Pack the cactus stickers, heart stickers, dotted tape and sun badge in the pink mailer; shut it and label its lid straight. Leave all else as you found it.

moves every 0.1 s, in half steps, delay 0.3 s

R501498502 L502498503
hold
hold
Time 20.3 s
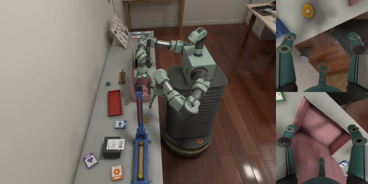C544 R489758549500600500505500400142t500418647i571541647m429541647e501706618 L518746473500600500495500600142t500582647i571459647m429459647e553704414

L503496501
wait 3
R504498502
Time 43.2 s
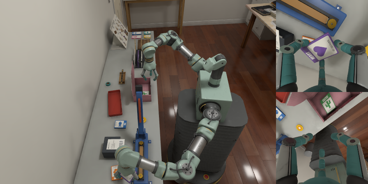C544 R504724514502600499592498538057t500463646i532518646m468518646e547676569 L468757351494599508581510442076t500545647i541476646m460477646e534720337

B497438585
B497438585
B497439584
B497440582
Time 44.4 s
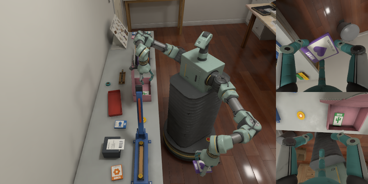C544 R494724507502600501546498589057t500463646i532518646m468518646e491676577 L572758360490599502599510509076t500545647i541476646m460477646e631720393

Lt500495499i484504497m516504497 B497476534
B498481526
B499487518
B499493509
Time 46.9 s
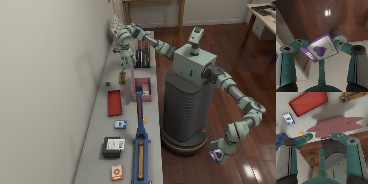C544 R462708534502600500573499568057t500463646i532518646m468518646e477671599 L595758374490599501596510526076t500545646i541476646m460476646e650720421

R428590563500522500500
R430590563500522500500
R432592562501522502500
R434592561499524503500
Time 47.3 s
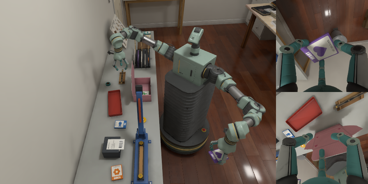C544 R447721546501600500583499555057t500463646i532518646m468518646e473681609 L595758374490599501596510526076t500545646i541476646m460476646e650720421

R436594560499526503500
R437596559498526501500
R440598560501526502500
R440598560501526502500
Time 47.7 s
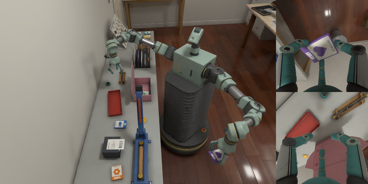C544 R434738557501600500590499543057t500463646i532518646m468518646e470692617 L595758374490599501596510526076t500545646i541476646m460476646e650720421

R442598559501526502500
R442598559499526503500
R442598559499526503500 Lt500496500
R442598559501526502500
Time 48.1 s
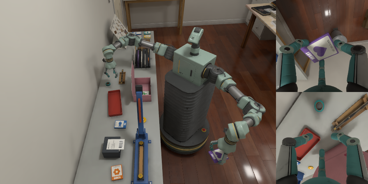C544 R423757568501600500596499527057t500463646i532518646m468518646e469702621 L595758374490599501596510526076t500545646i541476646m460476646e650720421

R446592554500524500500
R464562537500516500500
R483528519499508503500
hold
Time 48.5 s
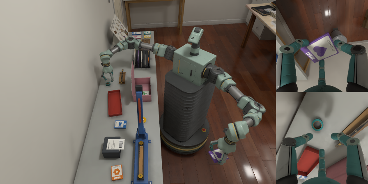C544 R412775579500600500599500511057t500463646i532518646m468518646e467711622 L595758374490599501596510526076t500545647i541476646m460476646e650720421

hold
hold
hold
hold
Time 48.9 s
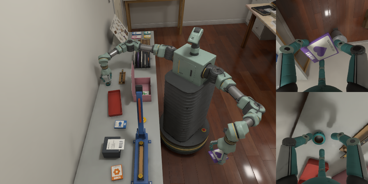C544 R407784583500600500600500504057t500463646i532518646m468518646e466716621 L595758374490599501596510526076t500545647i541476646m460476646e650720421

R502498499
R503496498
hold
hold
hold
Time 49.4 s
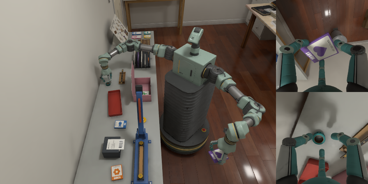C544 R407784583500600500600500504057t500463646i532518646m468518646e466716621 L595758374490599501596510526076t500545647i541476646m460476646e650720421

R495508491
R490520483
R492530482
R497532490
R500526500
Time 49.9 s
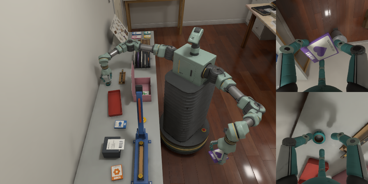C544 R407784582500600500600500504057t500463646i532518646m468518646e466716621 L595757374490599501596510526076t500545647i541476646m460476646e650720421

R503520501
R503510501
hold
hold
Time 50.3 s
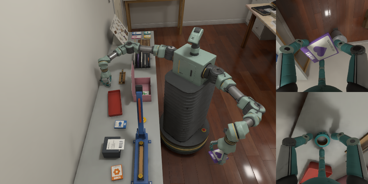C544 R405790580500600500600500504057t500463646i532518646m468518646e465718617 L595758374490599501596510526076t500545647i541476646m460476646e650720421

Rt500504500i497499500m503499500
Rt500512500i490495500m510495500
Rt500512500
Rt500512500i490494500m510494500
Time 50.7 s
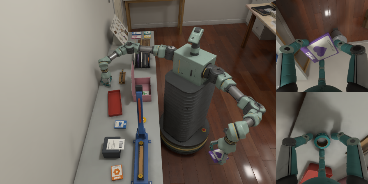C544 R405791580500600500600500504057t500463646i532518646m468518646e465719617 L595758374490599501596510526076t500545647i541476646m460476646e650720421

Rt500501500i499500500m504497500
Rt500503498i495497498m505497498
Rt500507497i490494496m509495496
Rt500510496i486493495m512493495
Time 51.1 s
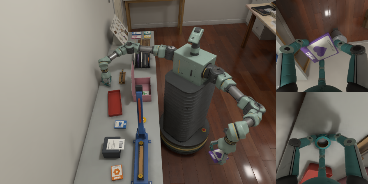C544 R406791580500600500600500504040t500474647i526515647m475515647e465719617 L595758374490599501596510526076t500545647i541476646m460476646e650720421

Ri487493495
Rm511493495
hold
hold
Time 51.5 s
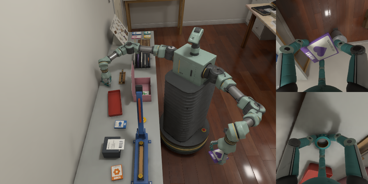C544 R406791580500600500600500504039t500475646i525515646m476514646e465719617 L595758374490599501596510526076t500545647i541476646m460476646e650720421

R502482503
R503460498
R515440478497494499500
R531430454496490498500
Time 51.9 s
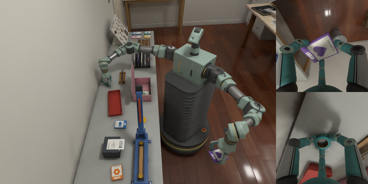C544 R406791580500600500600500504038t500475646i525514646m476514646e465719617 L595758374490599501596510526076t500545647i541476646m460476646e650720421

R544432433495484496500
R551436420495482496500
R552440414495482496500
R554440413495482496500e495464464
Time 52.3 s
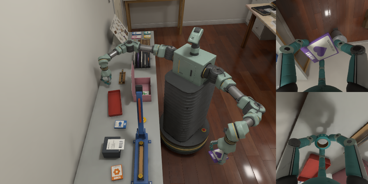C544 R409781575500600499600500508038t500475646i525514646m476514646e465715617 L595757374490599501596510526076t500545647i541476646m460476646e650720421

R554440413494482494500
R554440413494482494500
R552442414494482494500
R552442414493480495500
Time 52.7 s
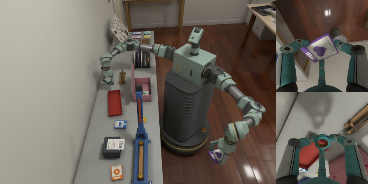C544 R417772561503600496598498518038t500475646i525514646m476514646e465709614 L595758374490599501596510526076t500545647i541476646m460476646e650720421

R552442414493480495500
R551444420494482497500
R536462447496488498500
R518480476
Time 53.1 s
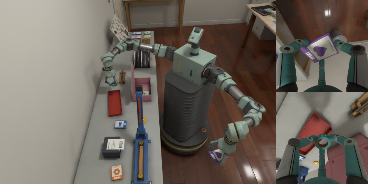C544 R427760543507600493595496531038t500475646i525514646m476514646e464703606 L595758374490599501596510526076t500545647i541476646m460476646e650720421

hold
hold
hold
hold
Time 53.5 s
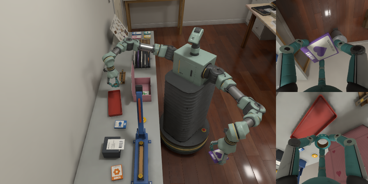C544 R433754533509599492592495538038t500475646i525514646m476514646e464700599 L595758374490599501596510526076t500545647i541476646m460476646e650720421

hold
R500498504
R500500504
hold
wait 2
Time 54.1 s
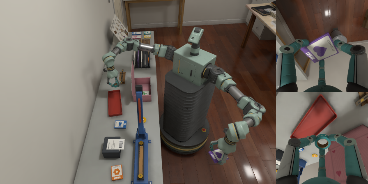C544 R433754533509599491593495538038t500475646i525514646m476514646e464700599 L595758374490599501596510526076t500545647i541476646m460476646e650720421

B500500499
B497496492
B492490479
B486483463
B480477450
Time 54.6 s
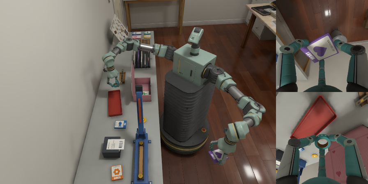C544 R433754534509599491593495537038t500475646i525514646m476514646e464700600 L595758374490599501596510526076t500545647i541476646m460476646e650720421

B475472439
B472468432
B471467428
B471467428
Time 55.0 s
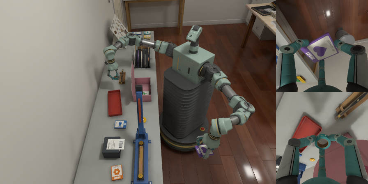C544 R431754563508599491596495526038t500475646i525514646m476514646e469700621 L573758386490599502598510515076t500545647i541476646m460476646e637720424

B472469430
B475472437
B479477448
B485482461
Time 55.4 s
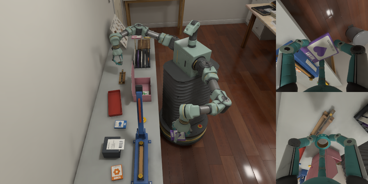C544 R438754617506599489600495505038t500475646i525514646m476514646e486700664 L539757413491599504599510494076t500545647i541476646m460476646e610720437

R501496495 B491488475
hold
hold
hold
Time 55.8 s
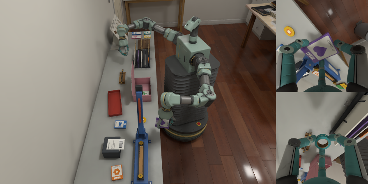C544 R448754649504599488600495492038t500475646i525514646m476514646e505700693 L521757434491600505598510480076t500545647i541476646m460476646e591720450

hold
hold
hold
hold
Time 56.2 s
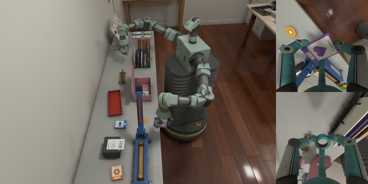C544 R449754652504599488599495490038t500475646i525514646m476514646e507700696 L518758435492599505597509479076t500545647i541476646m460476646e589720451

hold
hold
hold
hold
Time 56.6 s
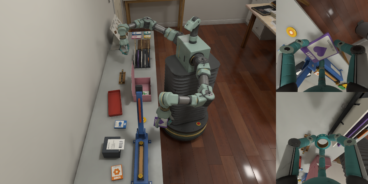C544 R449754653504599488599495490038t500475646i525514646m476514646e507700697 L519757436491599505597510479076t500545647i541476646m460476646e589720451

hold
L497498523498516501500
L491500544498532501500
L486500559498542501500
L485500562498544501500
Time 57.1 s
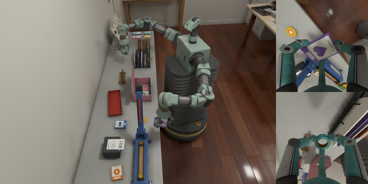C544 R449754652504599488599495490038t500475646i525514646m476514646e507700696 L519758436491599505597510479076t500545647i541476646m460476646e589720451

L485500562498544501500
L485500562498544501500
L487500561498544501500
L487500561497544502500
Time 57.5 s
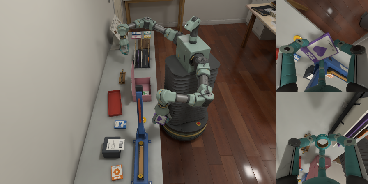C544 R449754652504599488599495490038t500475646i525514646m476514646e507700696 L517758443492599506592510461076t500545647i541476646m460476646e588720451

L487500561497546502500
L485500562498546501500
L486500559498544501500
L486500559498544501500
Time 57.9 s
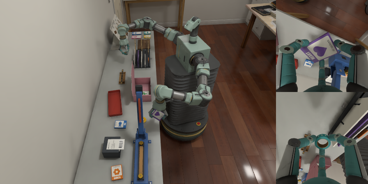C544 R449754652504599488599495490038t500475646i525514646m476514646e507700696 L514759454493600506577509437076t500545647i541476646m460476646e585720452

L486500559498544501500
L486500559498544501500
L486500559498544501500
L487500558498544501500
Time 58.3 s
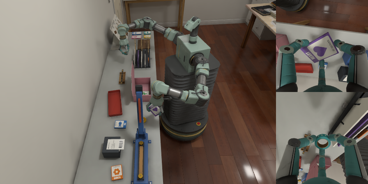C544 R449754652504599488599495490038t500475646i525514646m476514646e507700696 L511759465494600506556509418076t500545647i541476646m460476646e581720453

L487500558498544501500
L488502555498544501500
L486502556498544501500
L486500556498544501500
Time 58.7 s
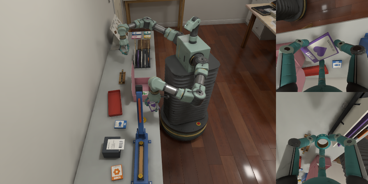C544 R449754652504599488599495490038t500475646i525514646m476514646e507700696 L508760477496600507527507404076t500545647i541476646m460476646e576720455

L486500556498544501500
L488500555498544501500
L488502555498544501500
L487500554498544501500
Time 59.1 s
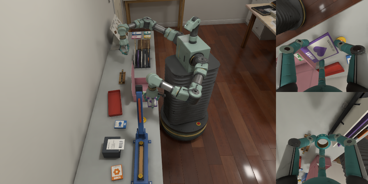C544 R449754652504599488599495490038t500475646i525514646m476514646e507700697 L505761487497600506499506400076t500545647i541476646m460476646e570720457

L487500554498544501500
L487502554498544501500
L489502553498544501500
L488502551499544503500
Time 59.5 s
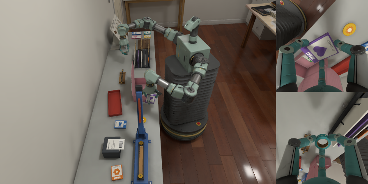C544 R449754653504599488599495490038t500475646i525514646m476514646e507700697 L502761497498600505472505404076t500545647i541476646m460476646e563719460

L488500551499544503500
L488500551498544501500
L488500551498544501500
L488502551498544501500
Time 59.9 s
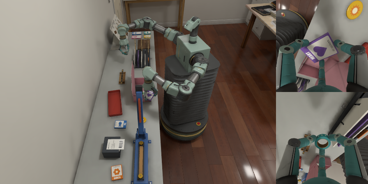C544 R449754653504599488599495490038t500475646i525514646m476514646e507700697 L500762507499600505446503416076t500545647i541476646m460476646e557718464

L489502548498544501500
L489502548498544501500
L488500546498544501500
L489502548498544501500
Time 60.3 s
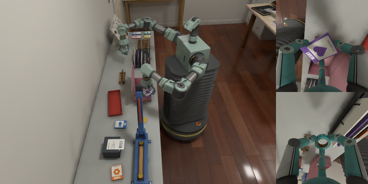C544 R449754653504599488599495490038t500475646i525514646m476514646e507700697 L497763515500600504427502432076t500545647i541476646m460476646e550716469

L490502547498544501500
L490500547498544501500
L489500545498544501500
L488502546498544501500
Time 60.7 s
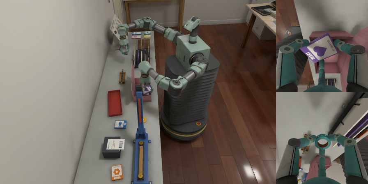C544 R449754653504599488599495490038t500475646i525514646m476514646e507700697 L494764525500600502409501458076t500545647i541476646m460476646e544715474

L488502546498544501500
L490500543499542503500
L495500531501528502500
hold
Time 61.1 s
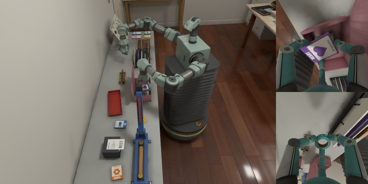C544 R449754653504599488599495490038t500475646i525514646m476514646e507700697 L492764532501600501402501481076t500545647i541476646m460476646e538713480

L501498502500502500500
hold
L503496498
L502500499
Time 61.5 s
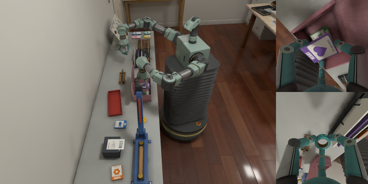C544 R449754653504599488599495490038t500475646i525514646m476514646e507700697 L490765540500600500400500504076t500545647i541476646m460476646e534712485

L499522503
L497546502
L497566502500498500500
L500572500
L502572499
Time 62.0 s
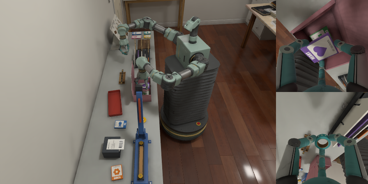C544 R449754653504599488599495490038t500475646i525514646m476514646e507700697 L490765540500600500400500504076t500545647i541476646m460476646e534713485

L504568500
L502552499
L503536501t500497499i488503498m512503498
L502518499t500499500i496501500m504501500
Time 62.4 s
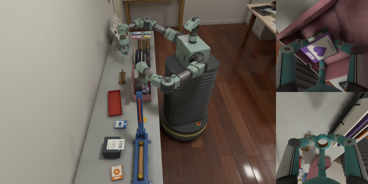C544 R449754653504599488599495490038t500475646i525514646m476514646e507700697 L489779540500600500400500503076t500545647i541476646m460476646e533721485

Lt500501500i501500500m499500500
Lt500502500i502499500m498499500
Lt500503500i502498500m498498500
Lt500504500i503498500m497498500
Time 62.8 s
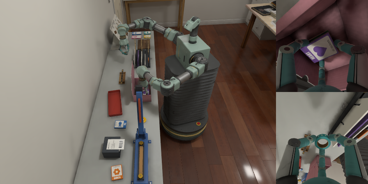C544 R449754653504599488599495490038t500475646i525514646m476514646e507700697 L489787540500600500400500503077t500545647i541476646m460476646e533726485

hold
Lt500503500i501500500
hold
hold
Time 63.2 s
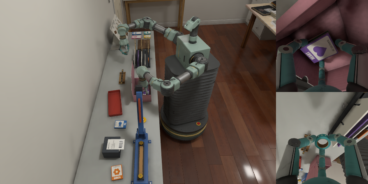C544 R449754653504599488599495490038t500475646i525514646m476514646e507700697 L489787540500600500400500503085t500549647i544474646m456474647e533726485

Ri488494496
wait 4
L502498496
L504498495
hold
hold
hold
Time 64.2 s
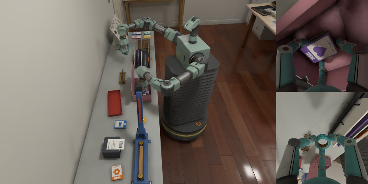C544 R449754653504599488599495490038t500475646i525515646m476514646e507700697 L489787540500600500400500503087t500551647i545474646m456474647e533726485

R529498462504504500500 L504468500
R555498424507506500500 L508436498
R575498394509508499500 L512400497
R579498392509510499500 L518386492t500499500i499501500m501501500
R577500393509510499500 L525396472500490500500t500495500i494504500m506504500e520444482
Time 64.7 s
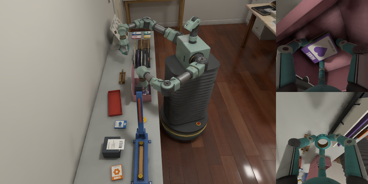C544 R450754651504599489599495489038t500475646i525515646m476514646e507700697 L490786540500600500400500503087t500551647i545474646m455474647e534726485

R577502393509510499500 L531422445500480500500t500497500i497502500m503502500
R577502393511510498500 L536460414500468500500t500497500i496502500m504502500
R577502393511510498500 L536488391502460499500t500493499i492505499m508505499
R578506395509512499500 L527508383502456499500t500498500i498501500m502501500
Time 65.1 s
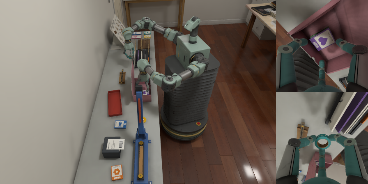C544 R463755633503600494599496484038t500475646i525515646m476514646e505698692 L492768538500600500400500502084t500550647i543475646m457475647e536714483

R579508397507512500500 L514518381500456500500t500494499i493504499m507504499
R580512398505514501500 L494530386499460498500t500499500i501500500m499499500
R576516400504514502500 L477540388497462499500t500498498i500500499m500500499
R567520396504516502500 L469548391499460498500t500497499i497502499m502502499
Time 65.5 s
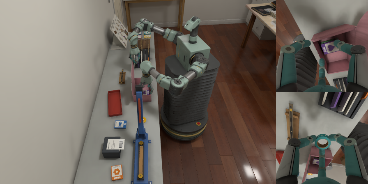C544 R477756613504600501597497477038t500475646i525515646m476514646e499697679 L498764521500600501402500479070t500544646i537479646m463479646e548713471

R553522391502520503500 L466552390498458501500t500498496i498501496m501501496
R528524385499524503500 L466554390498458501500t500498500i497501499m503502499
R503522381496526505500 L466556390498462501500t500500498i500500497m500500497
R479522383493528504500 L466556390498462501500t500499500i499500500m501500500
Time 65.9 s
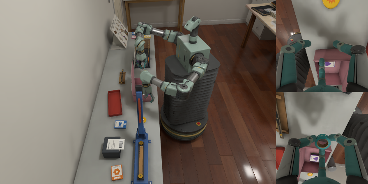C544 R490759594502600504595499468038t500475646i525515646m476514646e494698662 L495771500501600501411501455066t500541645i536480645m464479645e556717465

R467518392490526503500 L468552396498466501500t500496499i495503499m505502499
R474512427492518502500 L481534430498476501500t500500499i501500500m499499500
R488504468 L492514470t500498500i497502499m503502499
Lt500495499i494503498m506504498
